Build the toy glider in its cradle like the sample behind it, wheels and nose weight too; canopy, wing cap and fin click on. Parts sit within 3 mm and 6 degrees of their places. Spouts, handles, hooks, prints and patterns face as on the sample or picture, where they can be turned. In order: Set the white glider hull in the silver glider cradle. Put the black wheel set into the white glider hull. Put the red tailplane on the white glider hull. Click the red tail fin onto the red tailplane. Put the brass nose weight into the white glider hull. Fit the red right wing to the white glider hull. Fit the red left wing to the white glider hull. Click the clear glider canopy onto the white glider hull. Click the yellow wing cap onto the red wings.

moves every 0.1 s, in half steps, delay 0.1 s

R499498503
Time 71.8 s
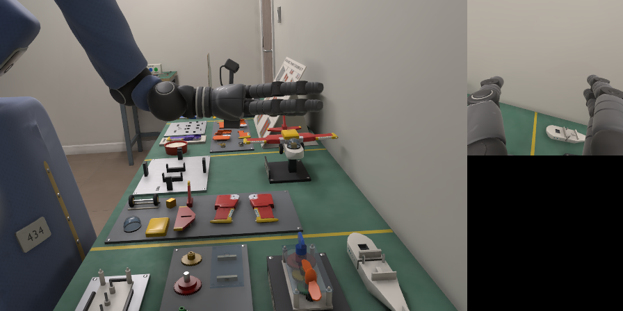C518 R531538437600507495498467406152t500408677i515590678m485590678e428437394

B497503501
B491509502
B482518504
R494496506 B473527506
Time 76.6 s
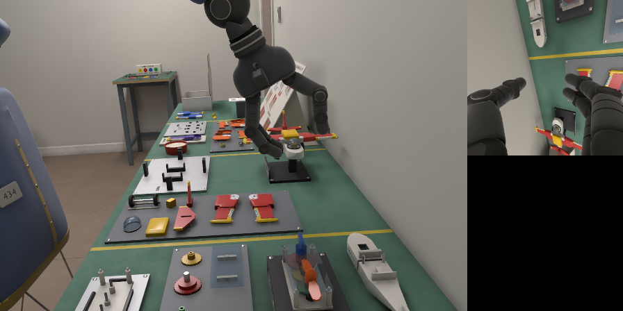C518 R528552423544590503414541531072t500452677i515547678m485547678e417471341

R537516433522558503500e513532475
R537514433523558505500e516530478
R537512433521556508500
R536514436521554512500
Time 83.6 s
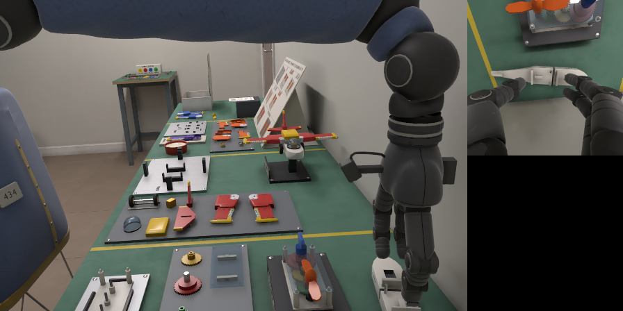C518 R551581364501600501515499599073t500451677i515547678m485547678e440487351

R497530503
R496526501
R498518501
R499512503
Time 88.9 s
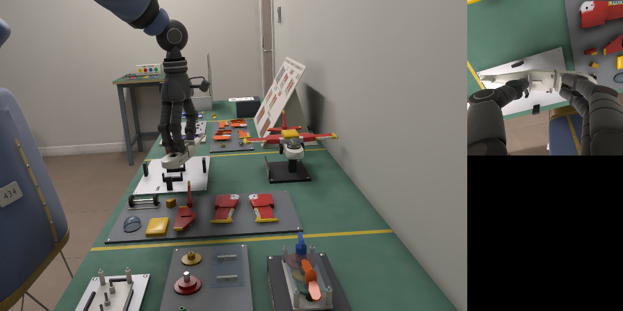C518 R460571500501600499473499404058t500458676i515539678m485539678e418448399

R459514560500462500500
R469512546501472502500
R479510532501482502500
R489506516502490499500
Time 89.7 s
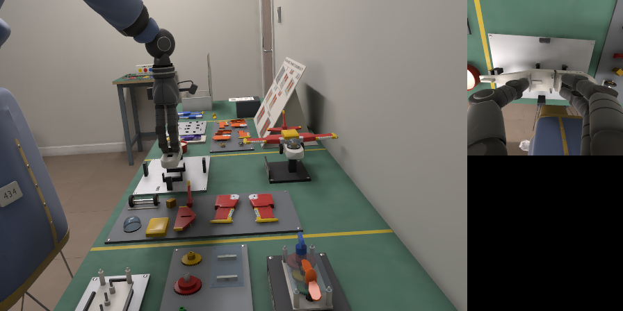C518 R452575513501600500502500400058t500458676i515539678m485539678e419448411

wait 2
R497502503
R497508503499500503500
R497512503
R499514503498500501500
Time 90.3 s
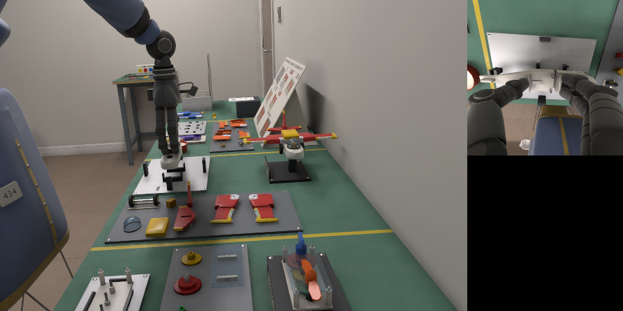C518 R452576513500600499501499400058t500458676i515539678m485539678e420449412

R499516503
R499518503
R499516503e506504506
R498512501
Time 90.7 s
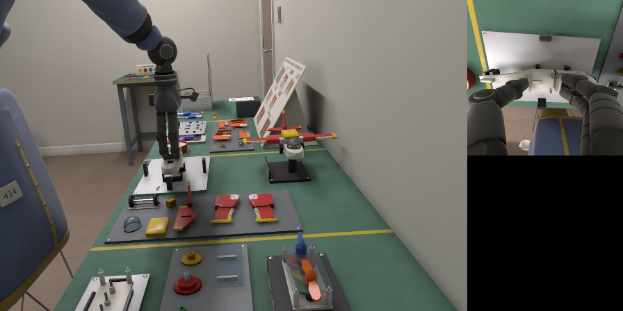C518 R452580513500600499502499400058t500458676i515539678m485539678e422450413

R496510501
R497512503
R499510503
R499506503
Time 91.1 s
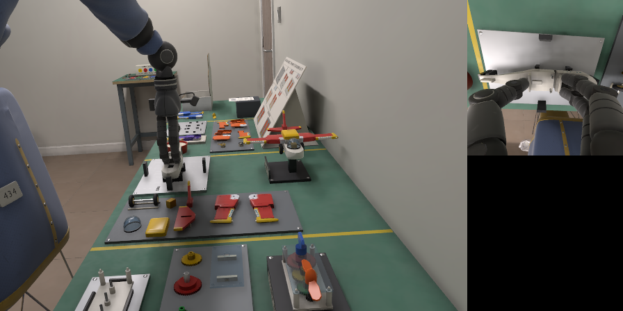C518 R452583513500600499501499400058t500458676i515539678m485539678e423451414

R498502501
hold
R499498503
hold
hold
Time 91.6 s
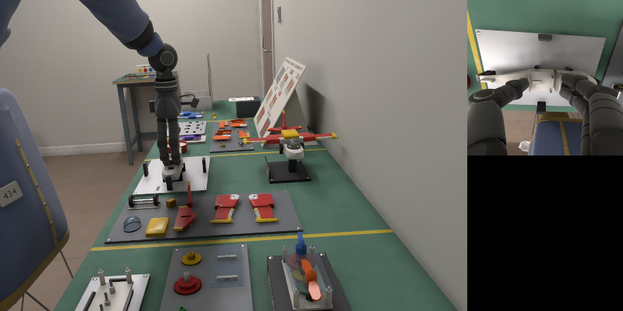C518 R452584513500600499501499400058t500458676i515539678m485539678e424451414

hold
Rt500511498i500491498m500491498
R498500501t500499500i500499500m500499500
Rt500499500i500502500m500502500
Rt500498500i500503500m500503500
Rt500497500i500504500m500504500
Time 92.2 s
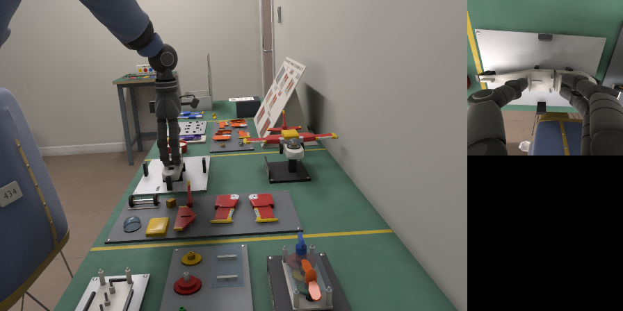C518 R452584513500600499501499400062t500456676i515540678m485540678e424451414

Rt500492500i500508500m500508500
Rt500492500i500509500m500509500
hold
hold
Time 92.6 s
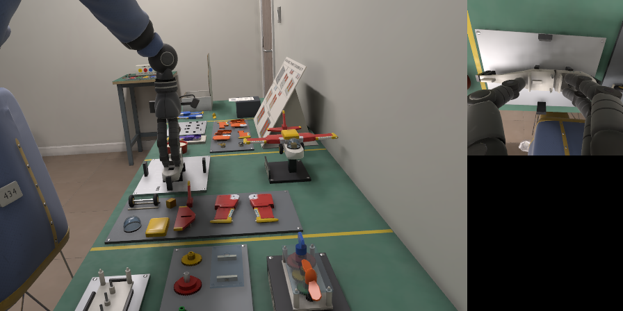C518 R452584513500600499501499400075t500450676i515548678m485548678e424451414

R499490503t500501500i500499500m500499500
R498482501t500506500i500495500m500495500
R496476493505506496500t500502500i500498500m500498500
R492474484508514493500t500507500i500495500m500495500
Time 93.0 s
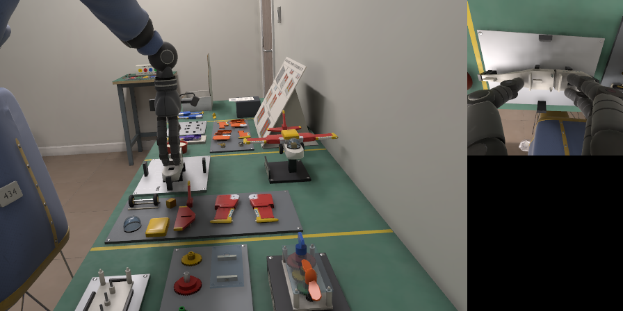C518 R452582513500600499501499400075t500451676i515548678m485548678e422450411

R493472471513524489500t500499500i500501500m500501500
R487476462517534488500
R486482450520544489500e488504401
R485488442519550494500e486508399
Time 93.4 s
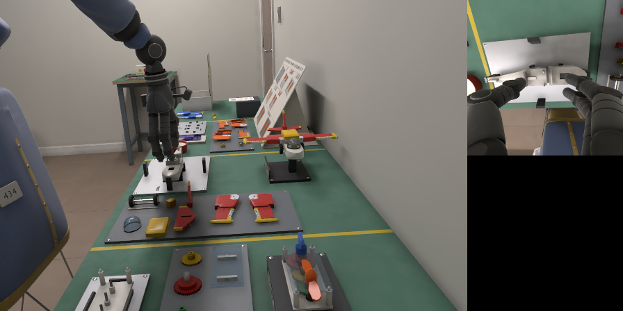C518 R450577508508599508485509402073t500452676i515547678m485547678e420450399

R484492438516554499500e488512407
R484496438512556504500e490516419
R486498437506558511500e492516431
R485500435503558516500e494520437
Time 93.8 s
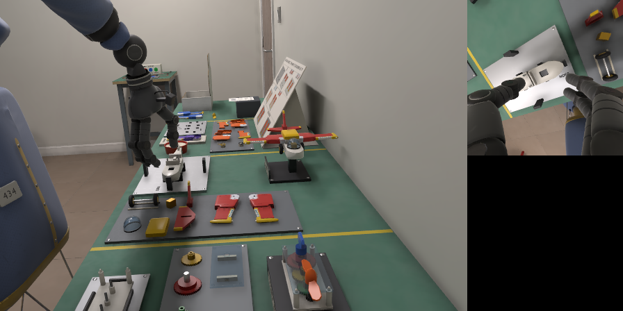C518 R447575494514598516448521417075t500451676i515548678m485548678e417452378

R485502435502558520500e497524434
R485506435503556522500e500530430
R486508437505556522500e502538417
R486510439509554520500e500548405
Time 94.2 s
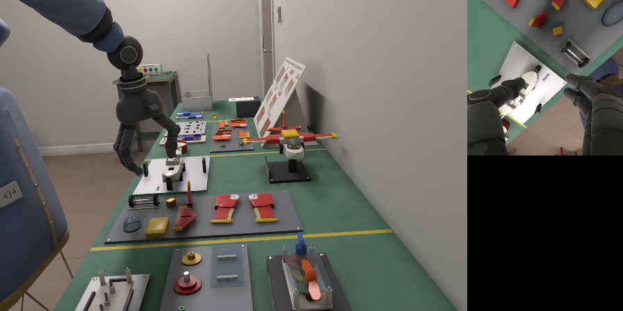C518 R444576480507599514416514448075t500451676i515548678m485548678e416457364

R488512443513550519500e495556396
R487512447516544518500e491562396
R489510459515534514500e489558409
R493508471512524511500e489548430
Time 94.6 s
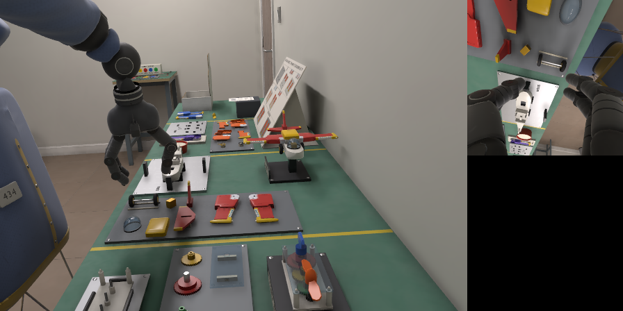C518 R441579467500597523401504484075t500451676i515548678m485548678e414468342

R495506485507514508500
R498504494503508503500
hold
R498498501
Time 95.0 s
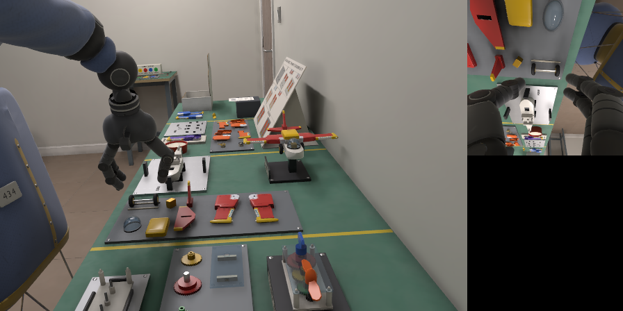C518 R440581463498595530400499498075t500451676i515548678m485548678e413475332

hold
hold
hold
R497508503
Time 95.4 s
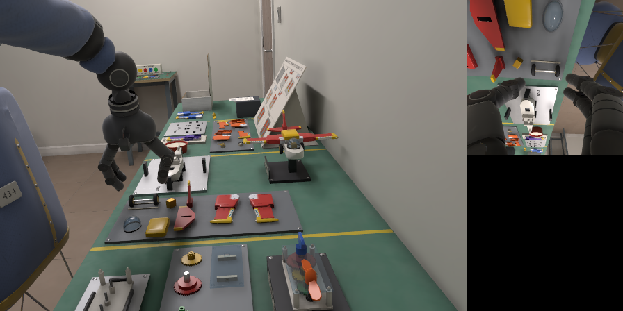C518 R440581463498595530400499498075t500451676i515548678m485548678e412475332

R496518501
R496528501
R496534501
R494534502e515514499
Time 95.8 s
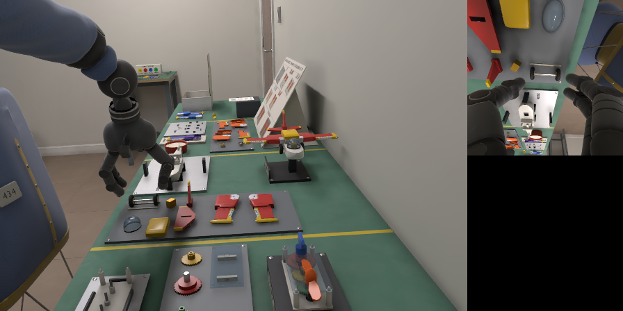C518 R440586463498596530400499497075t500451676i515548678m485548678e415477332

R496526501e510510499
R496518501e508510497
R499512503
R499506503
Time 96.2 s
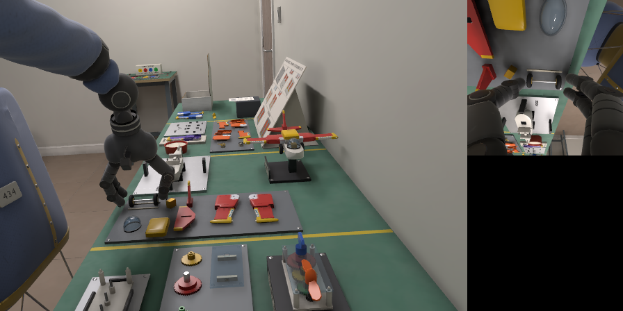C518 R439592463498596530400499497075t500451676i515548678m485548678e418478333

hold
hold
R498498501
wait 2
Rt500508500i500492500m500492500
Rt500512500i500488500m500488500
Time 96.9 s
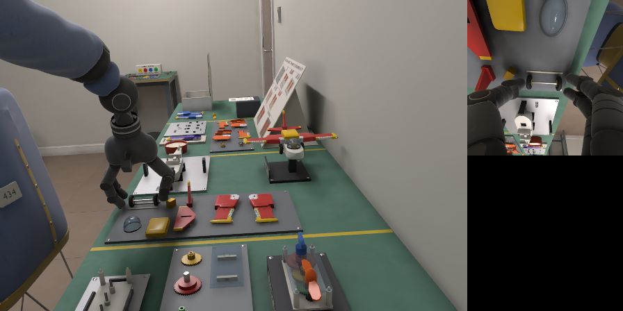C518 R439592463498596530400499497075t500451676i515548678m485548678e418479333

Ri500488500m500488500
Rt500503500i500498500m500498500
Rt500508499i500495499m500496499
Rt500514497i500491498m500492498
Rt500515497i500489498m500490498
Rt500516497i500487498m500488498
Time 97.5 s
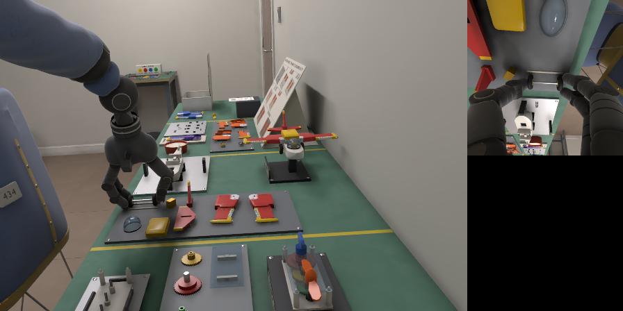C518 R440592463498596530400499497060t500458676i515542678m485541678e418479333

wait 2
R499490503
R498478507
R502466520
R507460535
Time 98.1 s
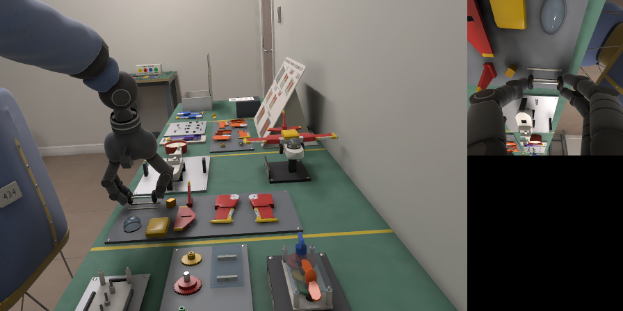C518 R439589463498595530400499498060t500459676i515541678m485541678e417478333

R514454556e508470544
R518450574e516464560
R522454592e528468577
R524464604e538474589
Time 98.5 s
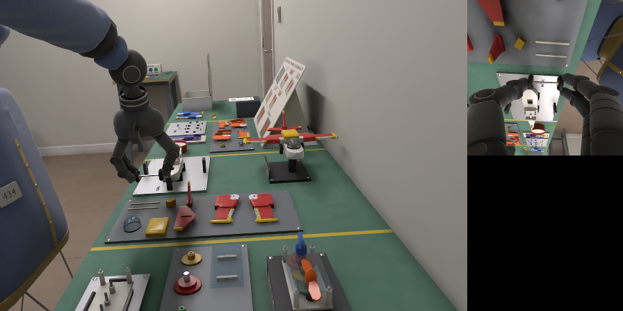C518 R444579479498596529400499497060t500459676i515541678m485541678e421470348

R524480606e543482593
R525494601e546490590
R520510586e542500577
R514520569e537508561
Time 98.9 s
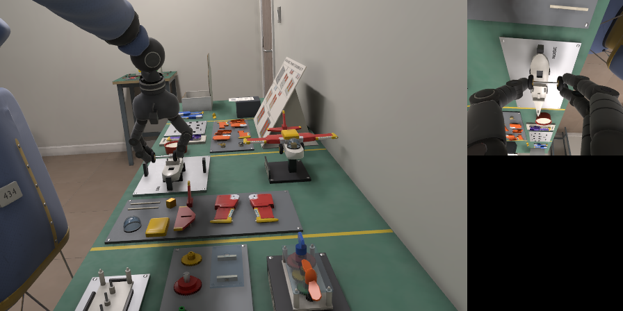C518 R450577500498596529400498497060t500459676i515541678m485541678e431466369

R509526547e532512540
R507524529
R502518512
R499508504
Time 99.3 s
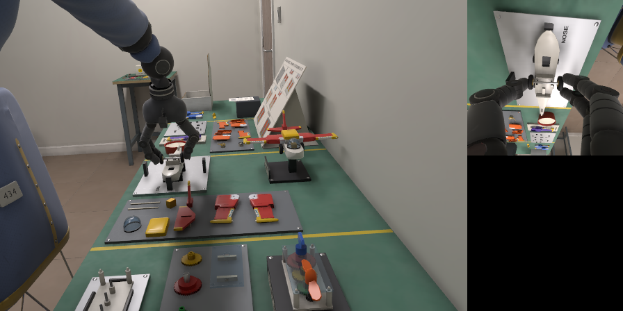C518 R452582507498596529400499497060t500459676i515541678m485541678e435467376

hold
hold
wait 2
R498500501
hold
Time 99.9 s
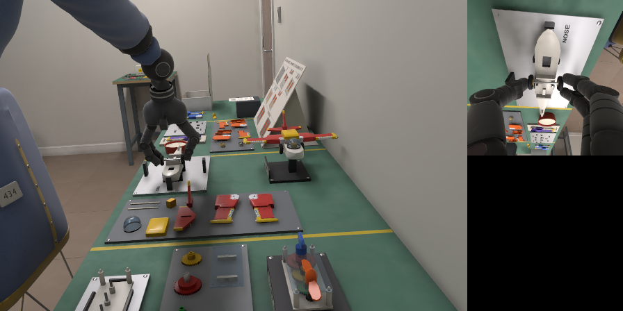C518 R452583507498596530400499497060t500459676i515541678m485541678e436468376

hold
hold
R499502503500502500500
R499508503
R499512503499502498500
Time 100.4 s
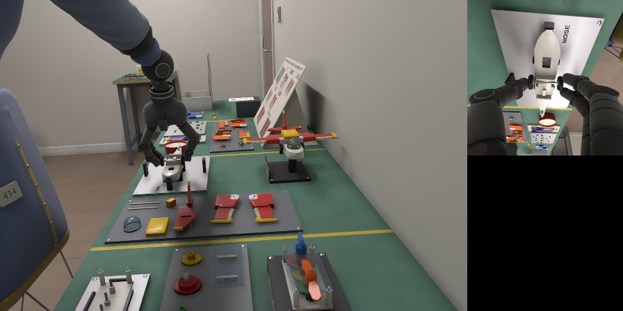C518 R452584507498595530400499498060t500459676i515541678m485541678e437469376

R499514503
R498514501
R498514501
R499512503
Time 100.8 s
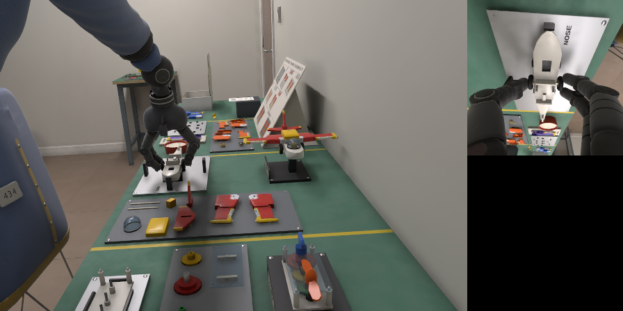C518 R452587507499596529400499499060t500459676i515541678m485541678e438469377

R499512503
R499510503
R498506501
R498502501
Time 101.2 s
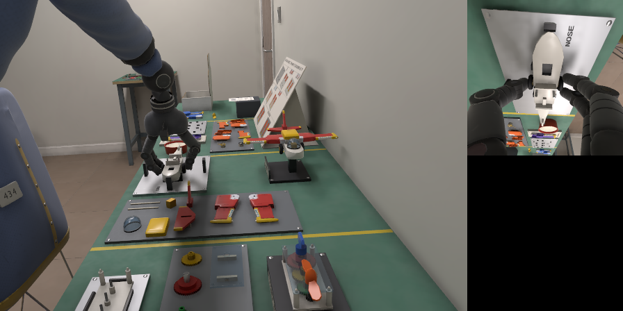C518 R452590507499596529400499499060t500459676i515541678m485541678e440471378

hold
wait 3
R499500503
hold
hold
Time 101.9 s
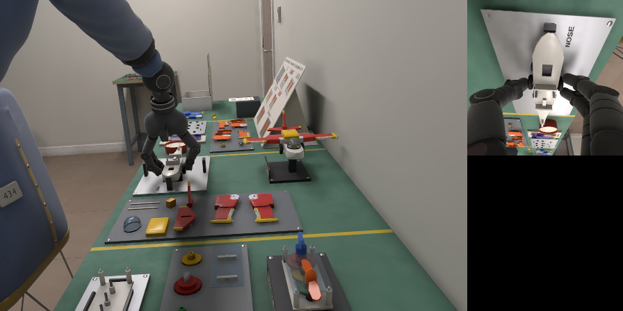C518 R452590507499596529400499499060t500459676i515541678m485541678e440471378

Rt500512498i500490499m500491499
Rt500504500i500497500m500497500
Rt500499500i500501500m500501500
Rt500498500i500502500m500502500
Rt500497500i500503500m500503500
Rt500496500i500504500m500504500
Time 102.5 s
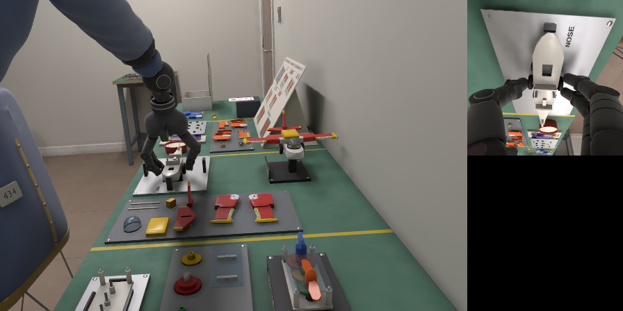C518 R452590507499596529400499499064t500456677i515544678m485543678e440471378

Rt500489500i500510500m500510500
Rt500491500i500508500
Rm500506500
hold
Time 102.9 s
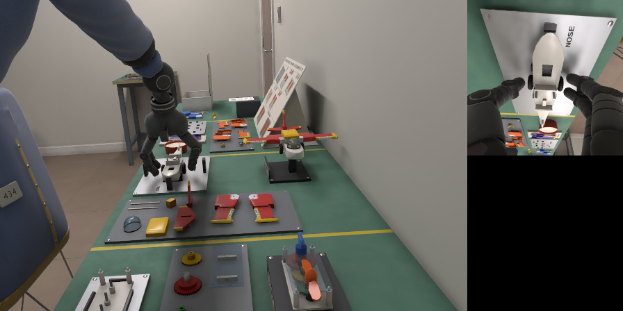C518 R452590507499596529400499499082t500447677i515552678m485551678e440471378

hold
R499490503
R499480503e489492493
R498470501e486488490
R498470501e488490489
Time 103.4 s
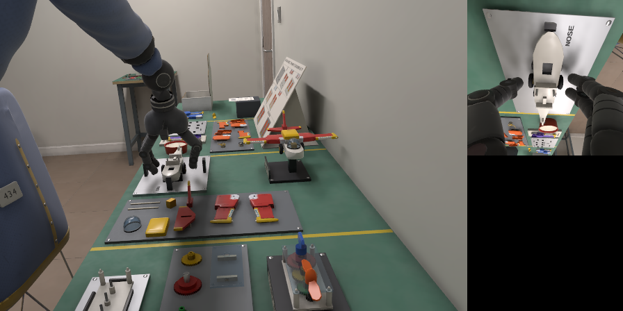C518 R452588507499596530400500499083t500446677i515552678m485552678e439470377

R499480503e494496494
Re499500496
hold
hold
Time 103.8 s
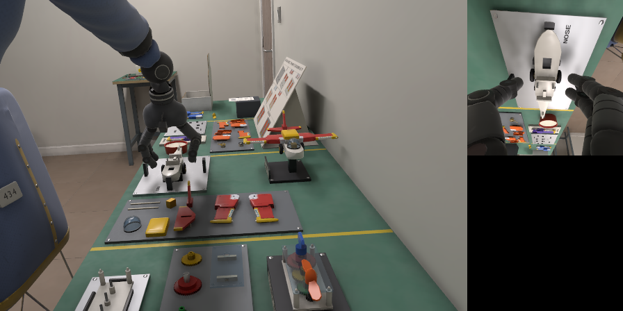C518 R452584507499596530400500499083t500446677i515552678m485552678e437469377

R501488489498500494500t500508500i500492500m500492500
R503478476496500489500t500512500i500488500m500488500
R505472458494500481500t500512500i500488500m500488500
R510472442491500478500t500512500i500488500m500488500e443460475
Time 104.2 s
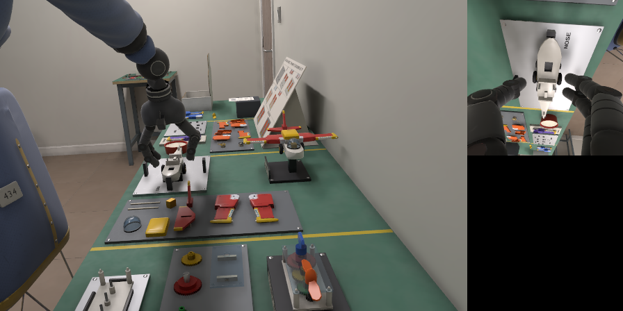C518 R453581503505596528400505499067t500455677i515544678m485544678e433466375

R515476425488498477500t500512500i500488500m500488500e437460468
R517482412484496478500t500501500i500499500m500499500e441470461
R521494405483496487500t500505499i500495499m500496499e456486456
R524502401484496495500t500504500i500496500m500496500e467498452
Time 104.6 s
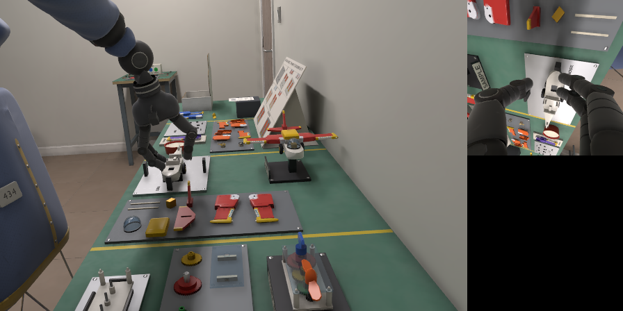C518 R457577486520596520402521496048t500464677i515535678m485535678e421459368

R528512400483494506500e480506452
R526514401482494514500t500503500i500496500m500496500e491512459
R524516408481494519500t500506499i500495499m500496499e499514471
R522516419483494520500t500501500i500499500m500499500e505512484
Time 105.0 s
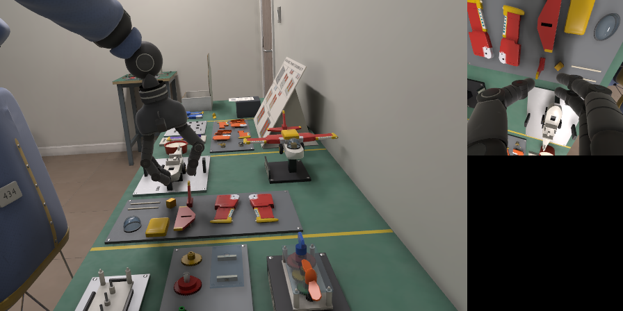C518 R463580461511599508401512488036t500470676i515529678m485529678e415460356

R517514437485496520500i500499500m500499500e509508497
R513510456489498516500e511504507
R506506475491498511500
R503502489494498506500
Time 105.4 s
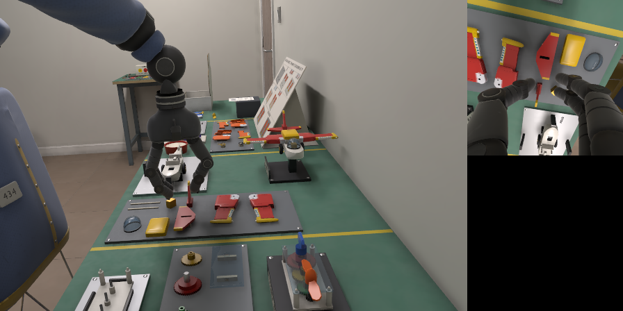C518 R465583450500600502401500486036t500470677i515528678m485529678e416461355

R499500498
hold
R498498501
hold
hold
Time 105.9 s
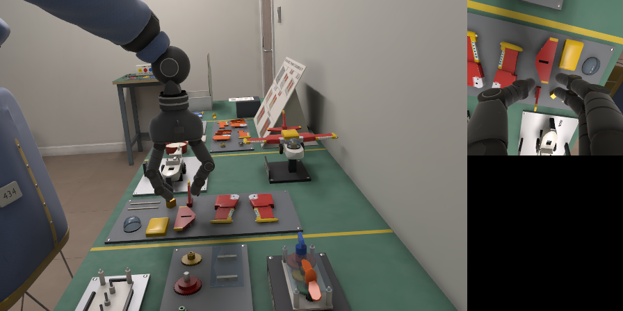C518 R465583449498600500401498485036t500470677i515528678m485528678e417461356

hold
R499508503
R499518503
R499528503
R499532503501500502500
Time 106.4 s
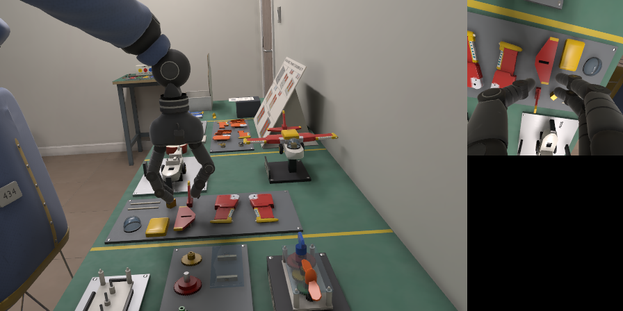C518 R466586449498600500401498485036t500470677i515528678m485528678e418462356

R498530501
R498526501
R498520501e509508501
R498512501e504504501
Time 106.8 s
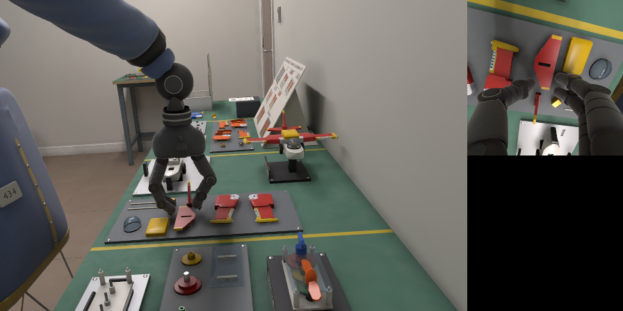C518 R466593449497600500401497485036t500470677i515528678m485528678e423466356

R499504503
hold
hold
R497500503t500508500i500492500m500492500
Rt500501500i500499500m500499500
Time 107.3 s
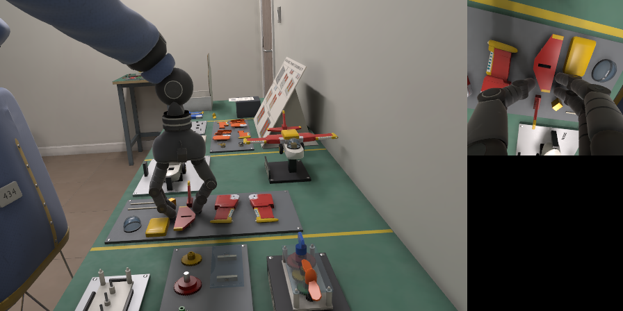C518 R466594449498600500401498485035t500471676i515528678m485528678e423466357

Rt500504499i500497499m500497499
Rt500507498i500494499m500495499
Rt500509497i500492498m500493498
Rt500508498
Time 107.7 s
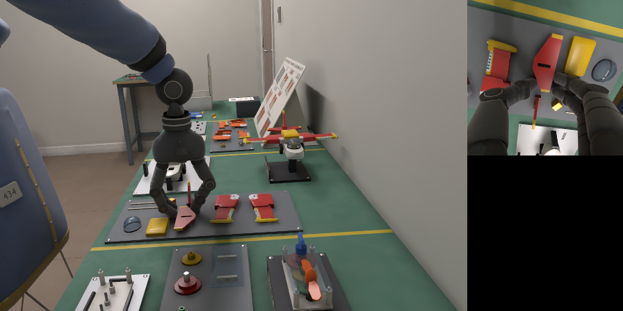C518 R466594449497600500401497485026t500475676i515524677m485524677e423466356

Rt500505499m500497499
Rt500503500i500495499m500499500
hold
Rt500504499m500498500
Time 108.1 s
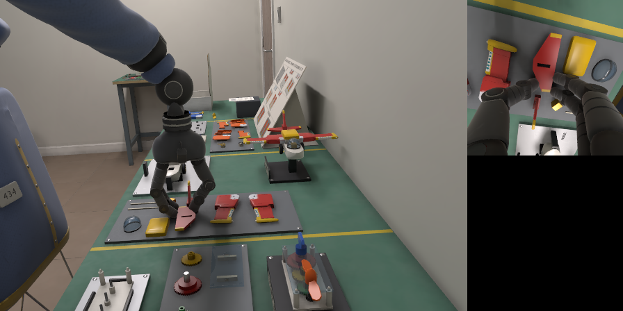C518 R466594449497600500401497485023t500477676i515523678m485521677e423466357

Rt500505498i500494498m500497499
R499494503t500506498i500493498m500496499
R499484503
R498472507500502500500t500504499i500494499m500498500
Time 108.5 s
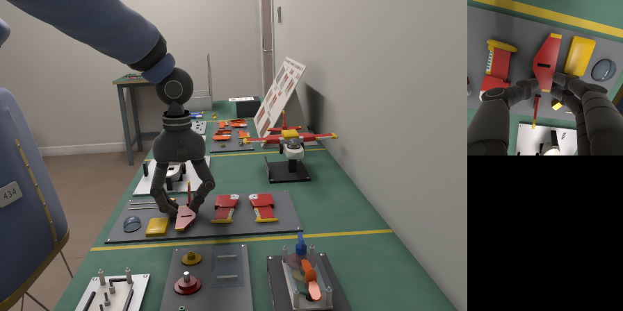C518 R466593449497600500401497485022t500477676i515523678m485521677e422465356

R497460516500508500500
R495450529500514500500
R496442546499522498500t500505499i500494498
R496444564499530498500e498476545
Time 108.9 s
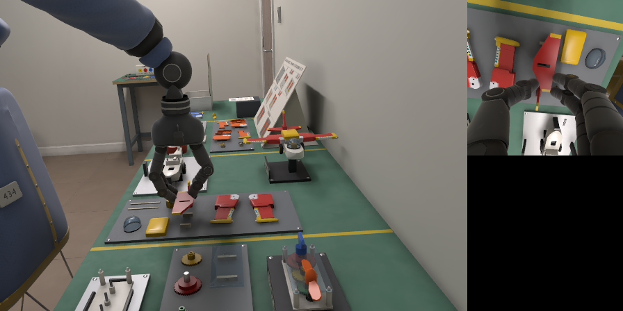C518 R465585454497600501400497492023t500477676i515523678m485521677e420463358

R493454580500538500500e510482556
R493468593500546500500t500507498i500493498m500496499e524492561
R490482598500548500500e535502567
R491492602502550499500t500508498i500492498e540506569
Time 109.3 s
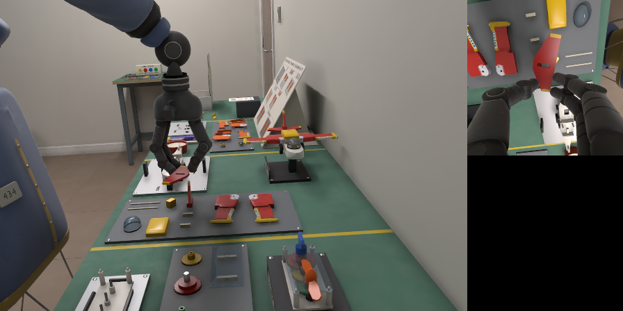C518 R464576474498600501404498527022t500477676i515523678m485521677e424459374

R490496604502550499500m500496499e542510570
R490498602503550501500t500508497i500491497e542514570
R492498604503552501500e539516573
R491498602502552499500e537518574
